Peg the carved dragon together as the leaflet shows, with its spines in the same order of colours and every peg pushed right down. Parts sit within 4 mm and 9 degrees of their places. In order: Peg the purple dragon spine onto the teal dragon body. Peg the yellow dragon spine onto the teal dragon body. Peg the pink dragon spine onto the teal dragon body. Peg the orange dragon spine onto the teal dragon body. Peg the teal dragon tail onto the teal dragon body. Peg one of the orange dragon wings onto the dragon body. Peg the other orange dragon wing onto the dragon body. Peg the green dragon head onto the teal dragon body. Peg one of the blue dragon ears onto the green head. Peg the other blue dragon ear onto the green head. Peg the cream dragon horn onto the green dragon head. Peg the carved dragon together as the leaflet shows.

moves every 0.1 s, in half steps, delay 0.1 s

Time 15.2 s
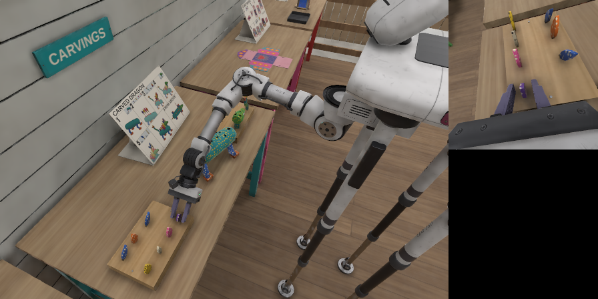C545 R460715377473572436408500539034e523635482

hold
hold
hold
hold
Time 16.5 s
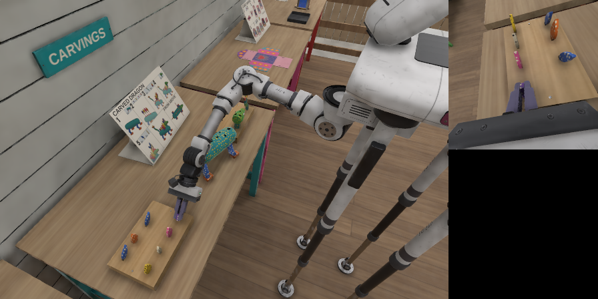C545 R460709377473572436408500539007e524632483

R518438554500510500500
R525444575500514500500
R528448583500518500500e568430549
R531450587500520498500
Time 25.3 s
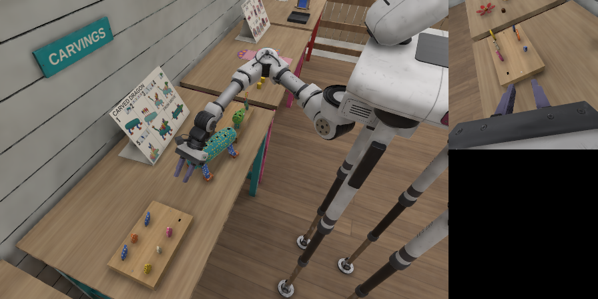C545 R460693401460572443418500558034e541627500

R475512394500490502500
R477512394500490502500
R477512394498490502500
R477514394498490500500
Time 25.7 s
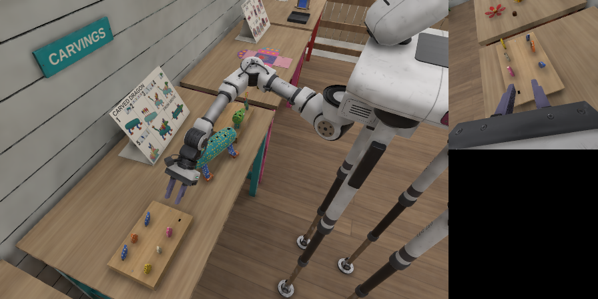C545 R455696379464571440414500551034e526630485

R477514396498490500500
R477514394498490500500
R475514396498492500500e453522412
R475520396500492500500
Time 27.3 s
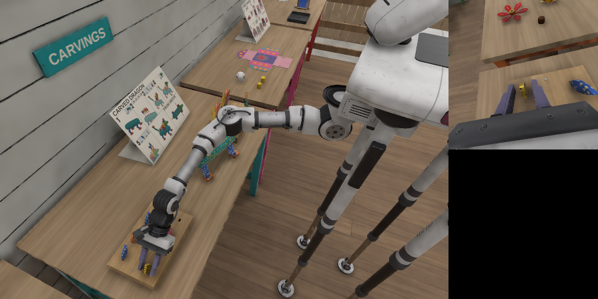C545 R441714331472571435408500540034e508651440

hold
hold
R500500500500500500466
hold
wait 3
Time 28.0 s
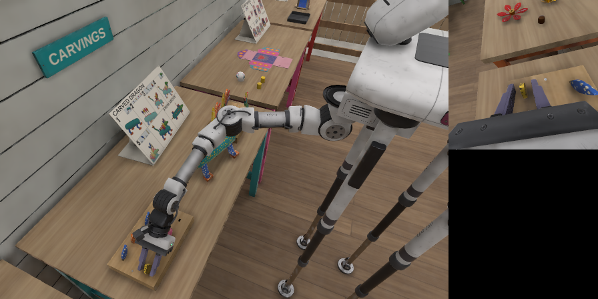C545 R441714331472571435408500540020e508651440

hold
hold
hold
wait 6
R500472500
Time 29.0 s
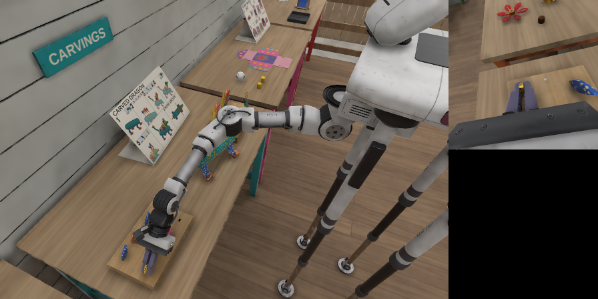C545 R441714331472571435408500540007e508651440

R501444504
R507424523
R517422546500502500500
R526430571500504500500
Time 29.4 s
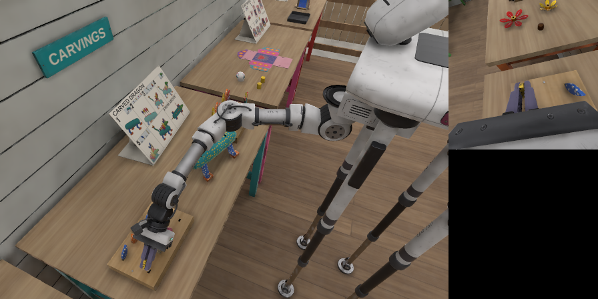C545 R442703334472571435408499540007e508642447

R534442586500506500500
R538454596500506500500
R540464599500506498500
R541474603500508498500
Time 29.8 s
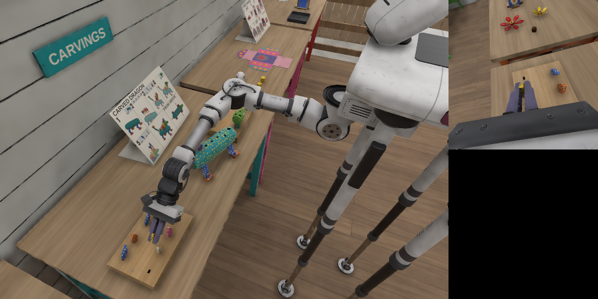C545 R449691351468571437410499544007e515631466

R541480605500510498500
R544484607500510498500
R544486607502508498500e567466585
R544486607502508500500
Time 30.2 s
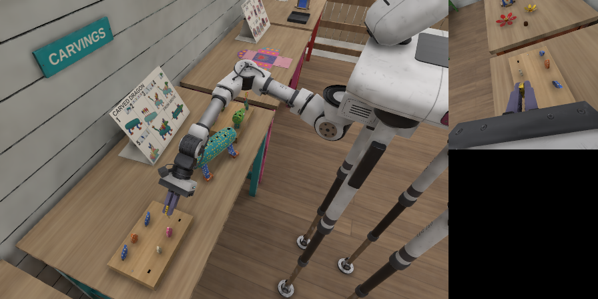C545 R458687373465571439413500550007e527623485

R543488605500510500500
R541488605500510498500
R541488605500510498500
R541486605500510498500
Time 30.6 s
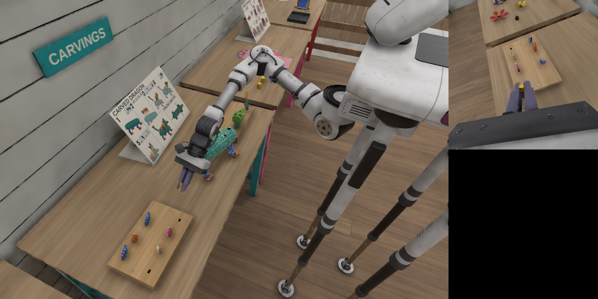C545 R467684395461571442417500556007e544619500

R541486605500510498500
R542488607500508498500
R542490607500508500500
R541490605500508500500
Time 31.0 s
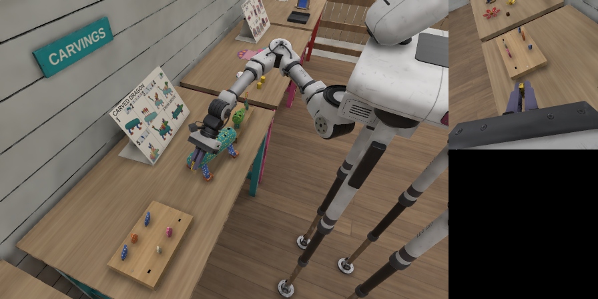C545 R475681417457571445421500561007e566620512

R539490604500508500500
R532492600500506500500
R526496595500504500500
R514500581500504500500
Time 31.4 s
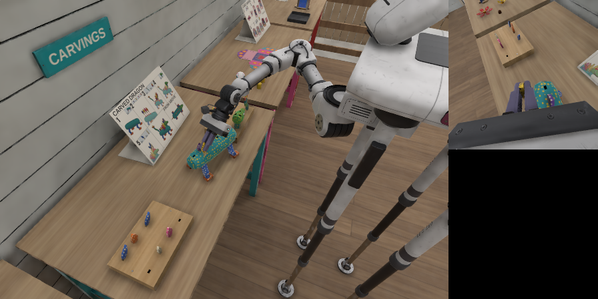C545 R483679438454571447424499565007e587626519

R501502566
R491504552
R489506538
R491510521
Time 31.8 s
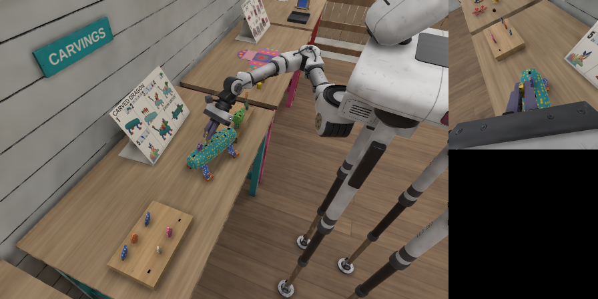C545 R483680451453571448425499566007e592631520

R497512507
R500510500
R500506498
R500504500
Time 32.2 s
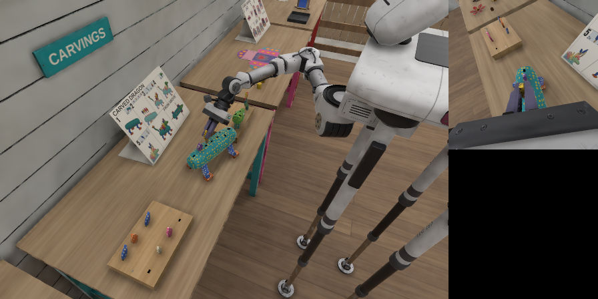C545 R483682453453571448425499566007e592632520

R500504500
hold
hold
hold
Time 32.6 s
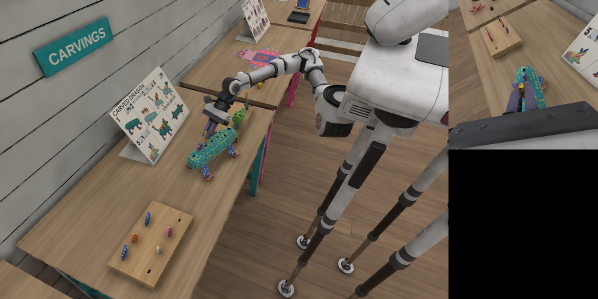C545 R483683453453571448425499566007e592632520

R498502500
R496504501
R494508503
R494508503
R496508503
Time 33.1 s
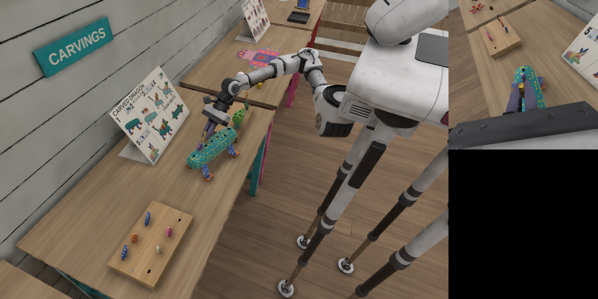C545 R482684453453571448425499566007e591633520

R498510500
R500512500
R500512500
R500512500
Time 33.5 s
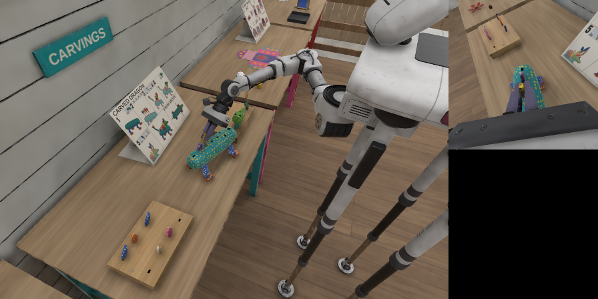C545 R482686453453571448425499566007e591634520

R500512500
R500512500
R500512500
R500512500
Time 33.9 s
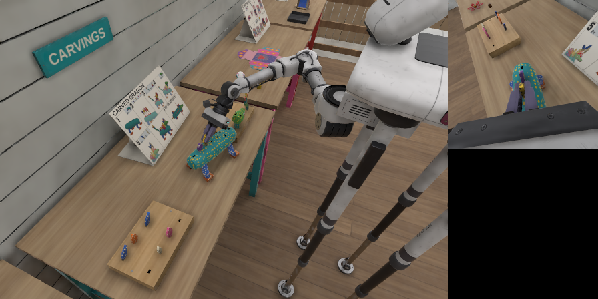C545 R482689453453571448425499566007e591635521

R500512500
R500510500
R500510500
R500512500
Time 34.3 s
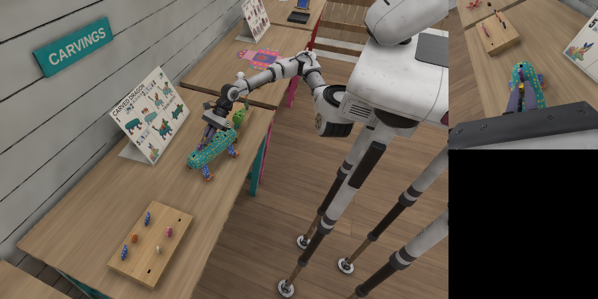C545 R482691453453571448425499567007e590636521

R500512500
R500500500
hold
hold
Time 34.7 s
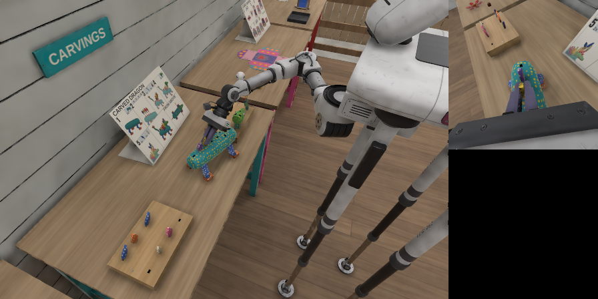C545 R482691453453571448425499567007e590636521

hold
hold
hold
R500500502500500500527
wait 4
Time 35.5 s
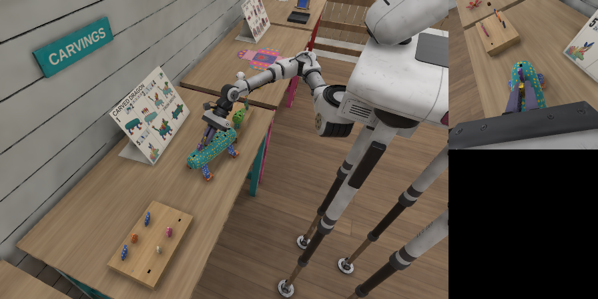C545 R482691453453571448425499567023e591637521

hold
hold
R493484493
R486464484
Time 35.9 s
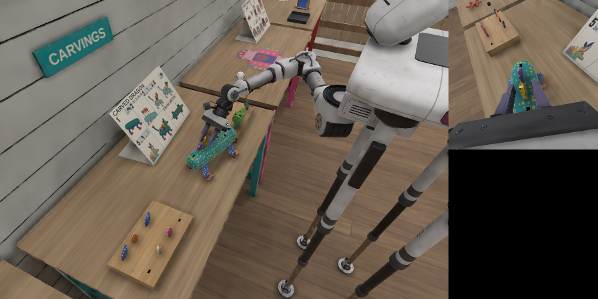C545 R482691453453571448425499567034e590636520

R473450464500498502500
R461446441501494504500
R458470419501492504500
R464504404500490502500
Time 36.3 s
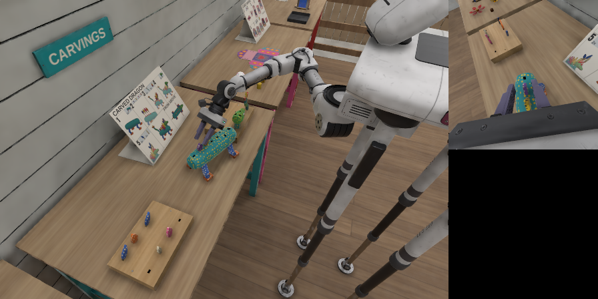C545 R475681444453571447424498564034e579630518

R471528397500490500500
R475538396500488500500
R475540396498488500500
R475540396498488498500
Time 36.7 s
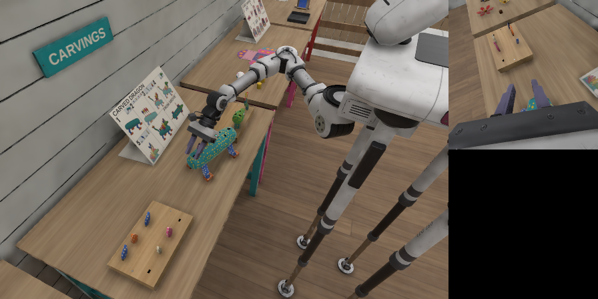C545 R469687423458571443419498558034e560630512

R475542396498488498500
R475542398500488500500
R476542400500488500500
R478544400500488500500
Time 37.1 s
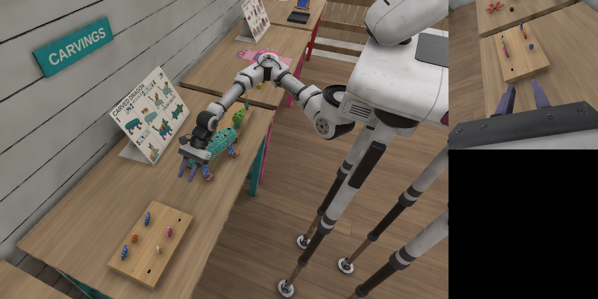C545 R464695402464571439414499551034e541634501

R478546400498490500500
R476546400498490500500
R476542404500490500500
R477540410500492500500
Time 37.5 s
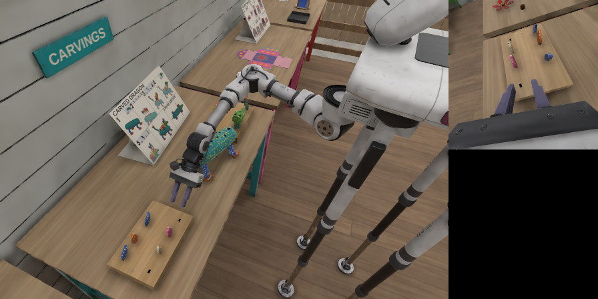C545 R458705381469570436410500544034e526641487

R479534424
R481530438500498502500
R485520454500498502500
R489516465
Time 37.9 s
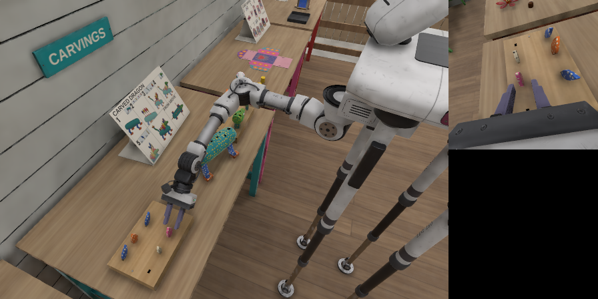C545 R454712366471570435409500541034e519646475

R493512481
R495510493
R500506498
R500504500
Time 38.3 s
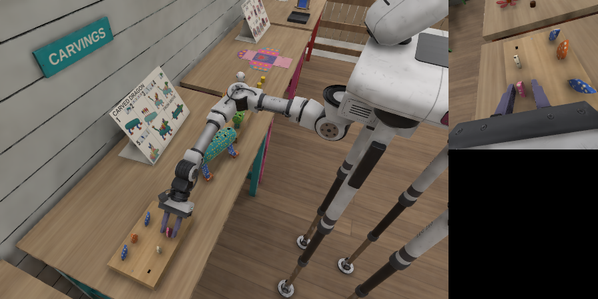C545 R453714362471570435408500540034e517647472

hold
hold
hold
R502500500500500500466
R504500499
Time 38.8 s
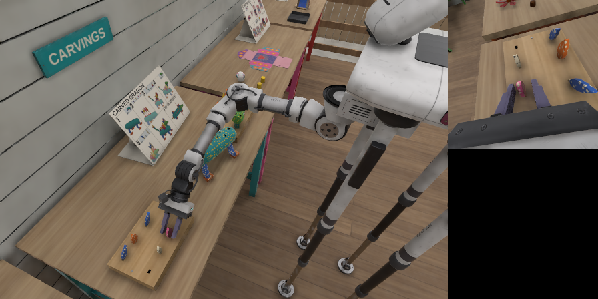C545 R453715362471570435408500540034e517647472

hold
hold
hold
hold
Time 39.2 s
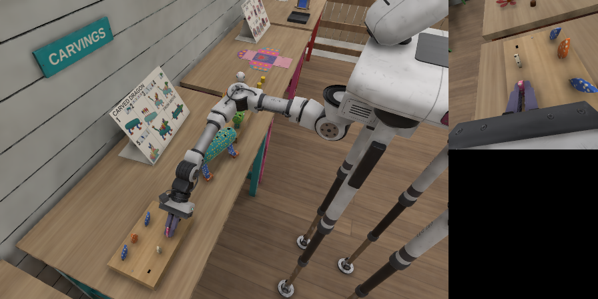C545 R453715362471570435409500540007e517647473

hold
R500472498
R503446504e503462510
R512436531500502500500
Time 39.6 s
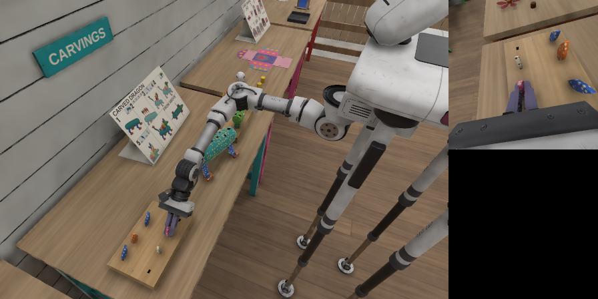C545 R454709362471570435408500540007e518643473

R527448563500504500500
R536458586500506498500
R540464593500508498500
R542466597500508498500
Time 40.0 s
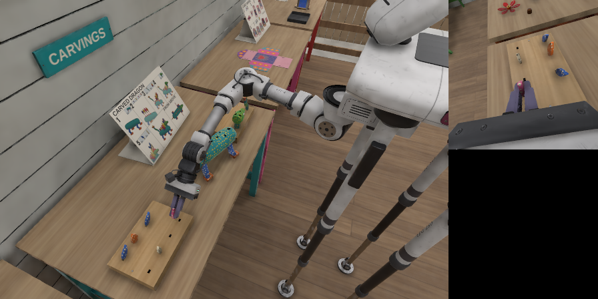C545 R460700378469570436410500544007e527635487

R542468599500510500500
R542468599500510498500
R542468599500510498500
R542470599500510498500
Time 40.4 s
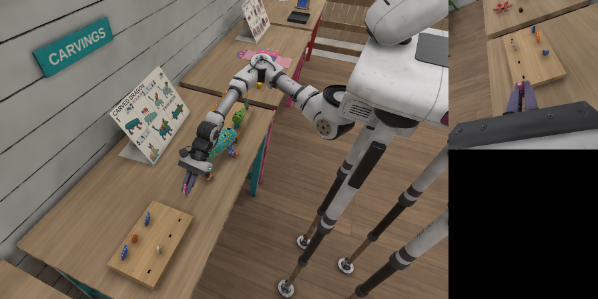C545 R469693398464570438414501551007e544629503

R543472601502510500500
R543474601502510498500
R542474599500512498500
R542476599500512498500
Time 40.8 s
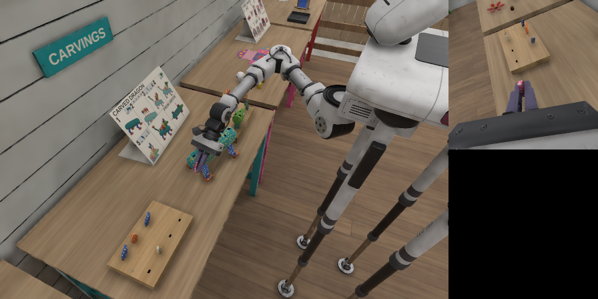C545 R478687419460571442418501557007e565626514

R543478601500510498500
R543480601500510498500
R541482601500510500500
R534484596500508500500
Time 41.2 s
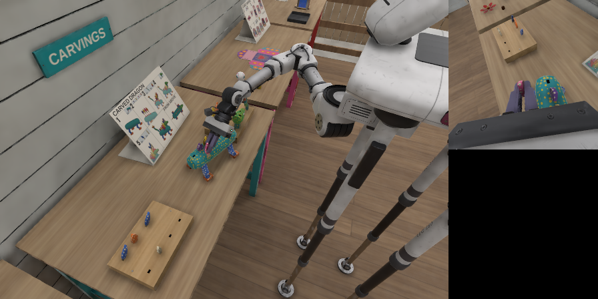C545 R487683440456571445423501564007e589628520

R525488589498506502500
R509492578498504502500
R495498565500504500500
R484502547
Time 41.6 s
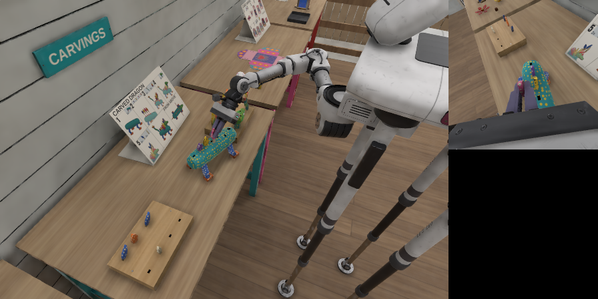C545 R490681456453570447425500566007e601634521

R482504533
R488508518
R495510507
R498510498
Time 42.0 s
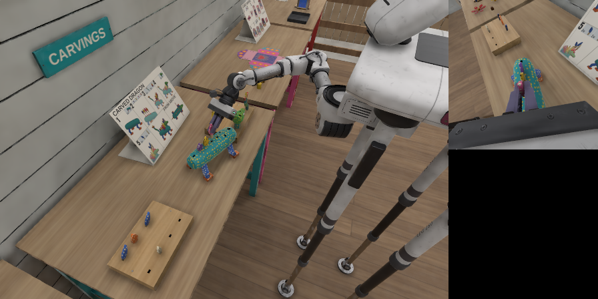C545 R488682461453570447425501567007e601636521

R500508498
R500506500
hold
R500502500
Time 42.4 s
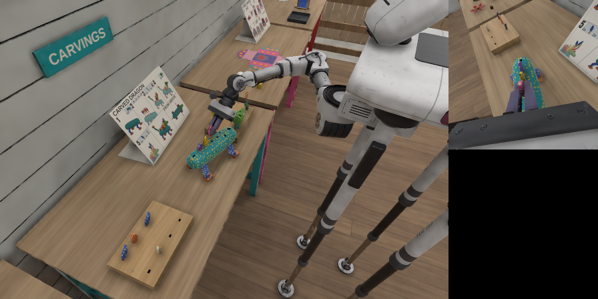C545 R488683461453571447425500567007e600636521

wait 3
R502502500
R502506498500500502500
R500510498
R500512500
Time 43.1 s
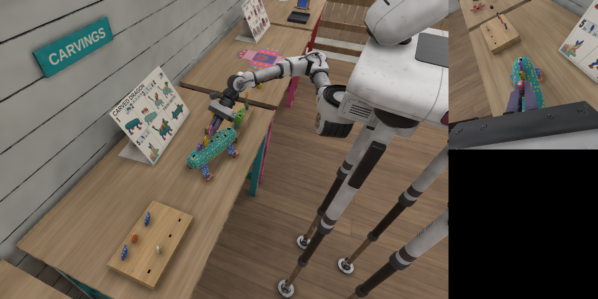C545 R488684460453570447425500567007e601637521

R500512500
R500512500
R500512500
R500512500
